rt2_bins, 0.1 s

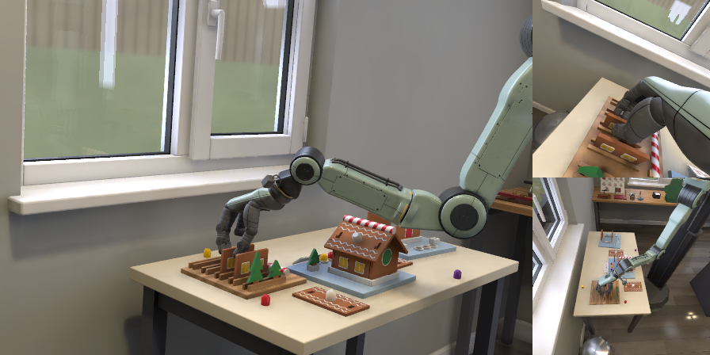R 707 -35 77, 20 18 -96, 78 -62 5, 17, tips 20 38 149, 31 74 150, 8 74 150, -13 49 79. Base. Camera 524 1464 501, 8 -98 -17, -99 -9 8

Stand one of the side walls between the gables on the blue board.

0 128 128 128 128 128 128 235 128 130 128 128 125 128 128 126 128 128 128 128 128 128 128
